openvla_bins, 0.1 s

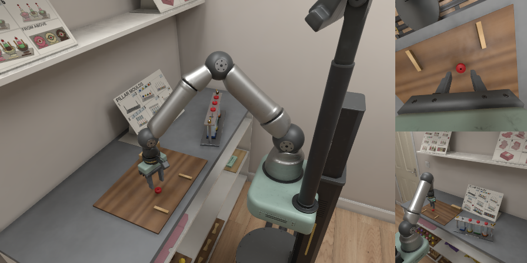R -170 208 1089, 5 82 57, -65 46 -61, 45. Camera 1671, -5 -82 -57

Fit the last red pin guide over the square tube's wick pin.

128 135 133 128 128 128 104
